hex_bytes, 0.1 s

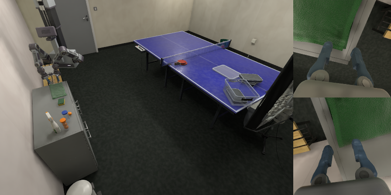R -1266 1155 1655, 16 99 1, 52 -7 -85, 39. L -1170 1155 1710, -8 99 -13, -52 7 85, 39. Base. Camera 1227, 1 65 76, 100 -1 0

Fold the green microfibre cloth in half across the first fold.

7F87FD7FF800800800740800800800800800800769800800800
